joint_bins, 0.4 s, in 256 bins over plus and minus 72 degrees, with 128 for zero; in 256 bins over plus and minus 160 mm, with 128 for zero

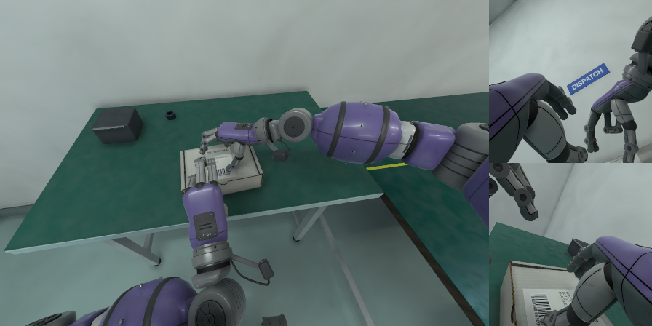R joints 97 47 -84 105 99 -23 -19, 505 9 93, 4 47 -88, 46 78 44, 67, tips 26 8 124, 24 90 125, 6 90 125, -10 40 66. L joints 48 27 -82 132 -83 -89 78, 402 23 147, 92 2 -38, -38 -10 -92, 50, tips 15 -14 124, 24 -79 126, 7 -79 125, -10 -40 66. Torso joints 383. Base. Camera 176 -12 458, 63 -10 -77, -16 -99 0

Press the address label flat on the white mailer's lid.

128 129 129 128 129 128 127 211 121 126 127 128 128 128 128 128 128 128 128 128 128 128 128 128 128 128 128 132 128 128 128 128 128 128 128 128 128 128 128 128 128 128 128 128
